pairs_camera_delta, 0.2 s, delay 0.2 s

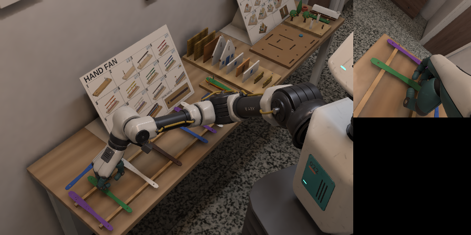R -203 209 1248, 1 69 72, -67 54 -51, 9, tips 17 29 107, 18 64 108, 7 43 74, -10 40 66, -22 39 59. Base. Camera 1866, 0 -70 -72

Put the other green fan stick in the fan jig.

position x=+1 y=-1 z=+1 rotation rx=-0.1 ry=+0.0 rz=+0.1 grip=-1 thumb thumb_x=+0 thumb_y=-1 thumb_z=+0 index index_x=+0 index_y=+0 index_z=+0 middle middle_x=+0 middle_y=+0 middle_z=+0 ring ring_x=+0 ring_y=+0 ring_z=+0 little little_x=+0 little_y=+0 little_z=+0 | base forward=+4 left=+5 turn_left=+1.8
